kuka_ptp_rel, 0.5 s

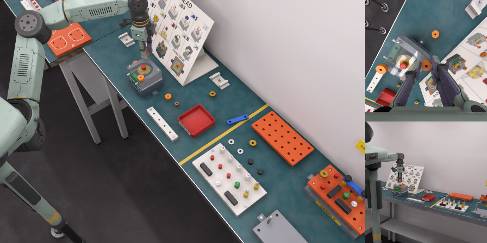R joints -39 115 89 83 65 94 -155, 777 -54 132, 0 0 -100, 94 34 0, 24. Torso joints 569. Base. Camera 48 -783 1144, 44 34 -83, 58 -82 -3

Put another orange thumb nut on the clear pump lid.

PTP_REL {A1 -0.41, A2 -0.89, A3 0.35, A4 1.36, A5 0.79, A6 -1.04, A7 1.38}
GRIP(18.1)
